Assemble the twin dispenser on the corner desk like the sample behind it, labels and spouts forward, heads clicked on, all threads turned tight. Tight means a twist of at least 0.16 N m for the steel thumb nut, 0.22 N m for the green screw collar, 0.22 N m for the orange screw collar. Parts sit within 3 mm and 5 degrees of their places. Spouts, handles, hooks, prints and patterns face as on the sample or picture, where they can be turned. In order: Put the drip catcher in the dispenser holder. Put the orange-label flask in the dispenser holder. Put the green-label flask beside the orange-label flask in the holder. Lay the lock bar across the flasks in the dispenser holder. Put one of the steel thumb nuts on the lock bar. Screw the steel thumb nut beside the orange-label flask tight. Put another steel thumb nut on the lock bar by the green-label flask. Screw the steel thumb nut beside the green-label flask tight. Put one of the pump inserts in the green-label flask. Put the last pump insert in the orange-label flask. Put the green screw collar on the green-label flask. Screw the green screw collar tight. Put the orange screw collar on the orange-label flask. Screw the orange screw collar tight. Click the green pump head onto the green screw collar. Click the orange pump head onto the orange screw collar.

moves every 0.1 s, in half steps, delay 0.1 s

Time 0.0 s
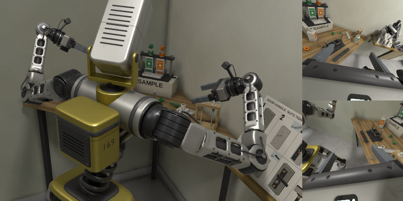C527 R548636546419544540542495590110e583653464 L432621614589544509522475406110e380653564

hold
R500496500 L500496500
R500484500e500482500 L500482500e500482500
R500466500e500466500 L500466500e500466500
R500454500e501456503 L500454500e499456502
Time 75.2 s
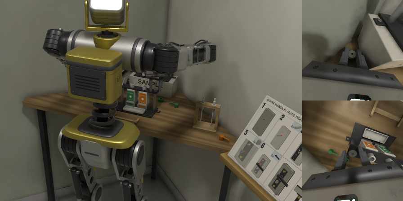C527 R509679640500600500402500481036e560608591 L470705719548551571583500444022e410639628

R500500500500448500500 L477448463
R500500500500450500500 L472446447
R500500500500456500500 L468442431
R500490500500468500500 L470440421
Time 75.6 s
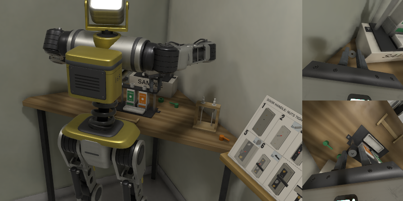C527 R509679640500600500418500443036e559607591 L465692710548551571583500444022e392632631

R500474500500484500500 L472440415
R504468497496492498500 L478440414
R511474492492486494500 L486440411
R521478486489478487500 L497444410
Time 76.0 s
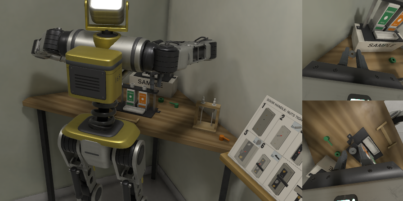C527 R510674639502600498426500433036e560605591 L459679691548552571583500444022e373625626

R535480476486474484500 L510448408
R549484467486472484500e514476491 L522454407
R558488463486472484500e518474487 L533462407
R564490459487470482500 L536474415501500498500
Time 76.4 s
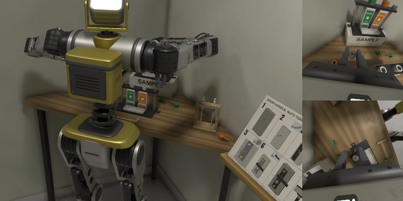C527 R519670634514598490441500419036e561601591 L462669671548552571583500444022e366622623

R567492459488470480500 L527486431
R570494458490470481500 L518496453
R570492458491470479500
R569490459491470479500
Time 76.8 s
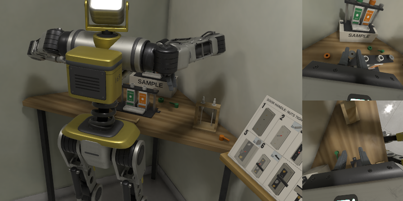C527 R534668625531594487461500408036e567597585 L467666658548551571583500444022e369626624

R568490461492472480500
R565490462495472479500e528480465 L500498500
R564488464496470478500e526478464
R562488465496470478500e524482463 L500500500
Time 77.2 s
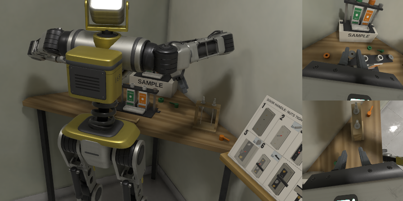C527 R547666617545589491480500402036e573593578 L467666658548551571583500444022e370626624

R561488466496470478500
R559486470499472477500
R556484471500472478500
R548486473501474480500
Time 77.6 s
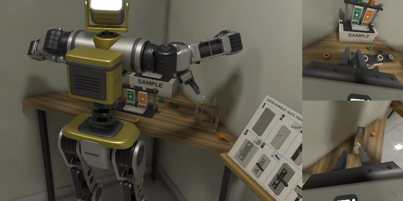C527 R560663610561579501502500400036e579590569 L467666658548551571583500444022e369626624

R538490479501480485500
R524494488502488492500
hold
hold
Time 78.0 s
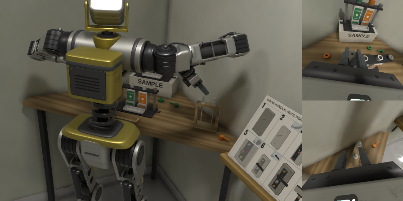C527 R569661605568572513518500402036e583589560 L467666658548551571583500444022e370626624

hold
L501516498
L499532497
L499534497
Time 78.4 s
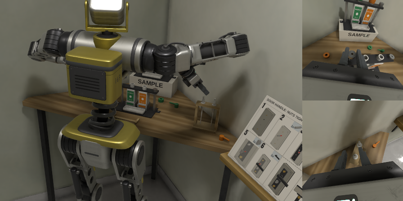C527 R569661605568572513518500402036e583589560 L467667658548551571583500444022e370627624

L498526499e505504498
L500520500
L500514500
L500510500
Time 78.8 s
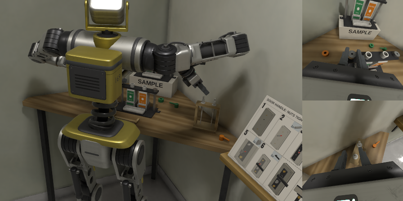C527 R569661605568572512518500402036e583589560 L467674658548551571583500444022e370628623

hold
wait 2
L500502500
L500506500500500500513
hold
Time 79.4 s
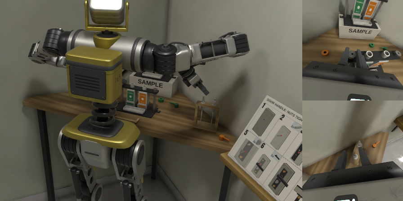C527 R569661605568572512518500402036e583589560 L467675658548551571583500444022e371629623

hold
hold
L500500500499500502500
L500502500495500504500
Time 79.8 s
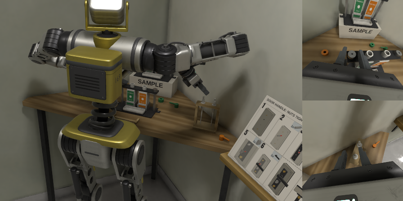C527 R569661605568572512518500402036e583589560 L467675658548551571583500444035e371629623

L500502500489500508500
L498504499480500512500
L498502499475500518500
L501502498472500519500
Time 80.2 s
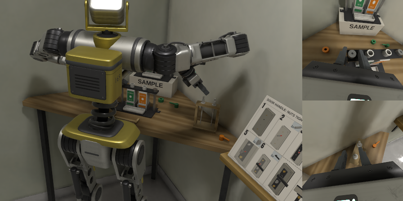C527 R569661605568572512518500402036e583589560 L467676658545559567583500444035e372627625

L499504497472500519500
L499504497471500521500
L498504499471500521500
L499504497471500521500
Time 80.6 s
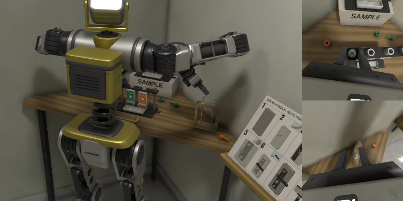C527 R569661605568572512518500402036e583589560 L467677657533580550583500444035e377621630

L497504496471498521500
L497502496470500518500
L497504496470500518500
L497504496472500519500
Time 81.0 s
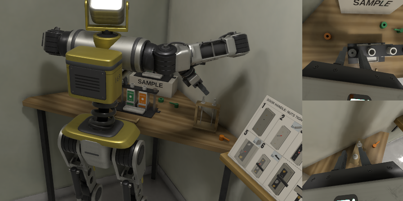C527 R569661605568572512518500402036e583589560 L466677657521593530583500444035e383616634

L499502497471500521500
L499504497471500521500
L499504497473500517500
L497502496479500514500
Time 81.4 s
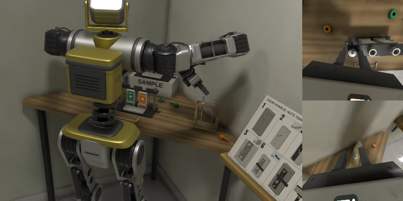C527 R569661605568572512518500402036e583589560 L466678656508599512583500444035e391614637

L497500496485500510500
L498500499493500505500
hold
hold
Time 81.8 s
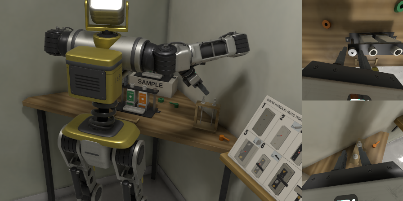C527 R569661605568572512518500402036e583589560 L466678656500600500583500444035e396614638

hold
L500500500500474500497
L500500500500446500500
L500500500500422500500
L500502500500404500500e501508498
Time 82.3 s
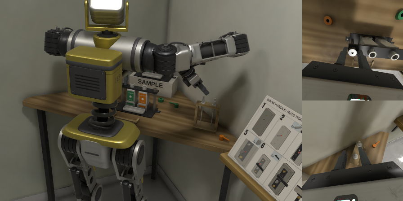C527 R569661605568572512518500402036e583589560 L466678656500600500592500461032e396615638

L500500500500396500500
L500500500500396500500
L500500500500396500500
L500500500500394500500e503506499
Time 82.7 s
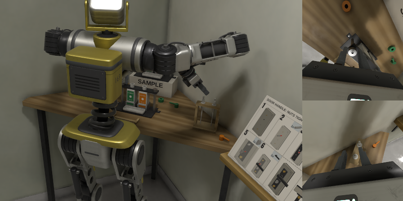C527 R569661605568572512518500402036e583589560 L466678656500600500594500534032e396617638

L500500500500394500500
L500500500500394500500
L500500500500394500500
L500500500500396500500
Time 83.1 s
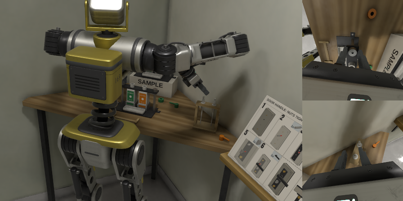C527 R569661605568572512518500402036e583589560 L466678656500600500541500591032e396619637

L502500501500396500500
L500502500500394500500e502510496
L500500500498394499500
L500500500500396500500
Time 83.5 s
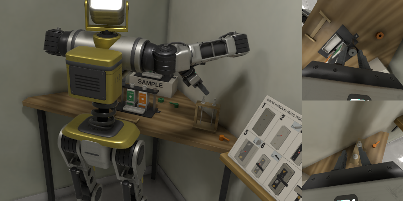C527 R569661605568572512518500402036e583589560 L466678656500600500474500597032e396622636

L500500500500396500500
L501500498500394500500
L500500500500394500500
L500500500500396500500e503512495
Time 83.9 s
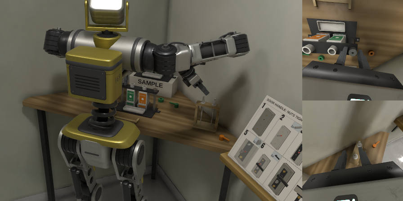C527 R569661605568572512518500402036e583589560 L466678656500600500408500540032e397626634

L500500500500396500500
L500500500500394500500
L500502500500394500500
L500500500500394500500e504516493
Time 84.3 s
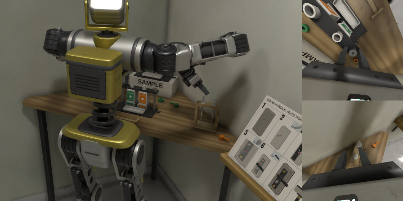C527 R569661605568572512518500402036e583589560 L466678656500600500407500463032e398629633

L500500500500396500500
L500500500500398500500
L500500500500414500500
L500500500500438500468
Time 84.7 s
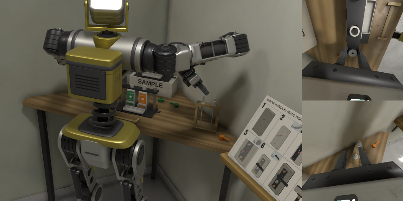C527 R569661605568572512518500402036e583589560 L466678656500600500460500408032e399634631

L500500500500490500500
L500500500500540500500e496486507
L500502500500578500500
L500502500500598500500
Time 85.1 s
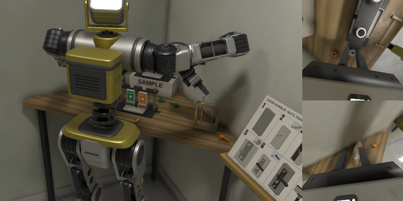C527 R569661605568572512518500402036e583589560 L466678656500600499471500404022e399634631

L500502500500606500500
L500502500500608500500
L502502501500608500500e494478511
L502502501500608500500
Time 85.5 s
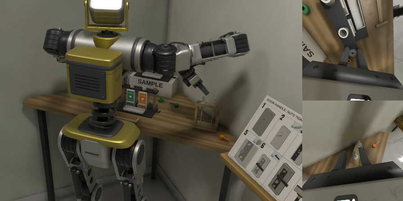C527 R569661605568572512518500402036e583589560 L466678656500600500413500451022e398630633

L502502501500608500500
L502502501500606500500
L502502501500606500500
L502502501500608500500
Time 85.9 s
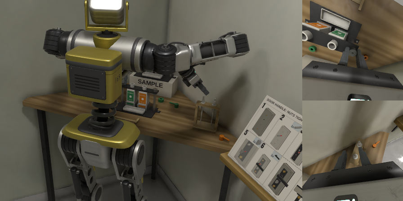C527 R568661605568572513518500402036e583589560 L466678656500600500404500529022e397626634

L502502501500608500500e498480508
L502502501498608499500
L502502501498608499500
L502502501500608500500
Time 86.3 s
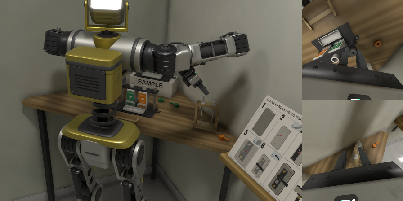C527 R569661605568572512518500402036e583589560 L466678656500600500455500589022e396622636

L502502501500608500500
L502502501498608499500
L502502501500608500500e502484505
L502502501500608500500
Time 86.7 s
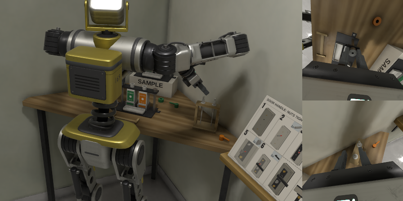C527 R568661605568572513518500402036e583589560 L466678656500600500534500594022e396620637

L503502499500608500500
L503502499500608500500
L503502499500608500500
L503502499500608500500e504486505
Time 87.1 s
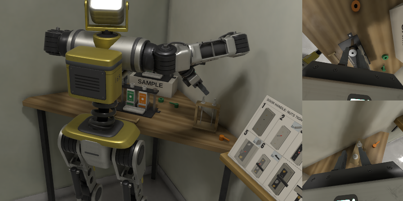C527 R569661605568572512518500402036e583589560 L466678656500600500587500549022e396617638

L501502498500608500500
L500502500500608500500
L500502500500608500500
L500502500500604500500
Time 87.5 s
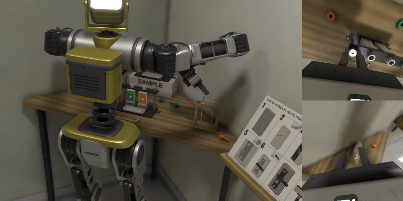C527 R569661605568572512518500402036e583589560 L466678656500600500592500461022e396614638

L500502500500588500500
L500502500500566500500
L500502500500538500500
hold
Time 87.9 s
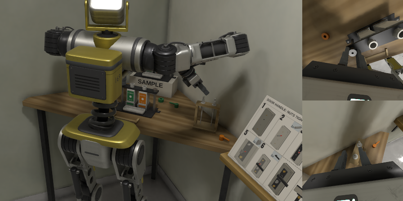C527 R569661605568572512518500402036e583589560 L466678656500600500550500413022e396613638

hold
hold
L500502500500474500510e504496502
L500502500500444500500
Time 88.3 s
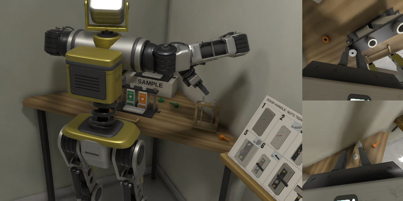C527 R569661605568572512518500402036e583589560 L466678656500600500544500410022e396613639

L500500500500418500500
L500500500500402500500
L500500500500394500500
L502500501500392500500
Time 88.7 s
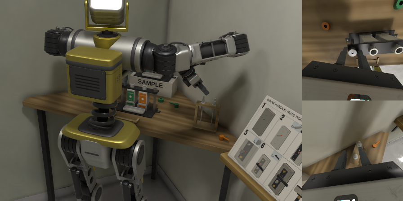C527 R569661605568572512518500402036e583589560 L466679656500600500585500448032e396614638

L500500500499392502500e503504499
L500500500499392502500
L500498500500392500500
L500500500500394500500
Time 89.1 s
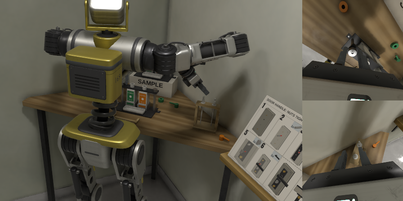C527 R569661605568572512518500402036e583589560 L466679656500600499599500516032e396616638

L500500500502394501500
L500500500500392500500
L500500500500392500500e501508498
L499500502500392500500
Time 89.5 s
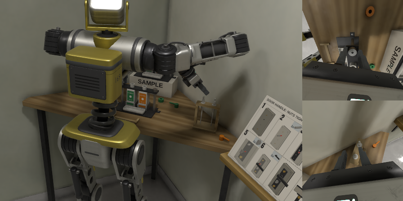C527 R569661605568572512518500402036e583589560 L466679656500600500557500582032e396619637

L500500500500392500500
L501500498500392500500
L500500500500392500500
L500500500500394500500
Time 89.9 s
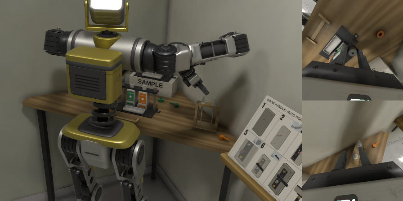C527 R569661605568572512518500402036e583589560 L466679656500600500470500595032e396622636

L500500500500394500500e502510496
L500500500500392500500
L500500500500392500500
L500500500500392500500
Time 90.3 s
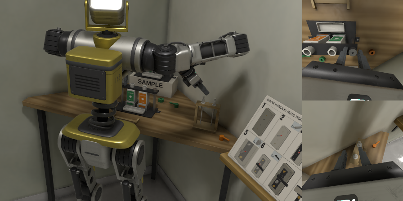C527 R569661605568572512518500402036e583589560 L466679656500600500410500544032e397625635

L500500500500392500500
L500500500500392500500e503512495
L500500500500394500500
L500500500500394500500
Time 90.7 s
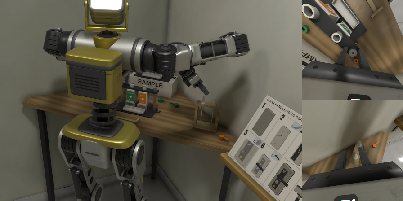C527 R569661605568572512518500402036e583589560 L466679656500600500406500465032e397629633

L501500498500392500500
L500500500500396500500
L500500500500412500500
L500500500500436500468e502508496
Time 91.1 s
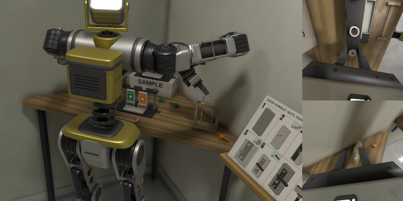C527 R569661605568572512518500402036e583589560 L466678656500600500459500409032e399633631

L500500500500488500500
L500500500500540500500
L500500500500578500500
L500500500500598500500
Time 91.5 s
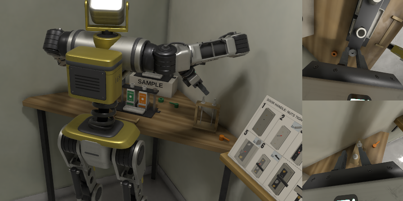C527 R569661605568572512518500402036e583589560 L466678656500600500471500404022e399634631

L500500500500606500500
L500500500500608500500e493476510
L500500500500608500500
L502500501500608500500
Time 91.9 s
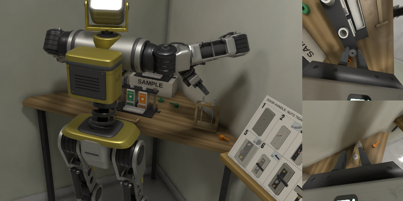C527 R569661605568572512518500402036e583589560 L466678656500600500418500443022e398630633

L502500501500608500500
L502500501500608500500
L502500501500608500500
L502500501500606500500e497478510
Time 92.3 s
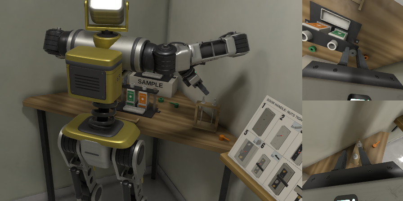C527 R568661605568572512518500402036e583589560 L466678656500600500405500530022e397626634

L502500501498606499500
L502500501498608499500
L502500501498608499500
L502500501498608499500
